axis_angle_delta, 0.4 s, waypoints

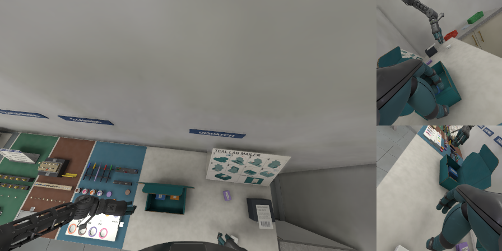R -57 -206 108, 16 -7 -98, 42 91 0, 64, tips 15 8 124, 23 86 125, 6 86 125, -10 40 66. L 93 325 131, -3 -26 -97, 9 96 -26, 34, tips 15 -22 125, 24 -71 125, 6 -71 125, -10 -40 66. Base. Head 0 66. Camera 219 0 965, 41 0 -91, 0 -100 0

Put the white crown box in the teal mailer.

right position: -4.5 -7.3 -0.3; rotation: 0.38 0.69 -0.61 3.2; gripper: 6.3; thumb: 0.0 0.0 0.0; index: 0.0 0.0 0.0; middle: 0.0 0.0 0.0; ring: 0.0 0.0 0.0
left position: -0.1 0.0 0.0; rotation: 0.12 0.72 -0.68 0.3; gripper: 3.4; thumb: 0.0 0.0 0.0; index: 0.0 0.0 0.0; middle: 0.1 -0.1 -0.1; ring: 0.0 0.0 -0.1
base: 0.0 0.1 0.0
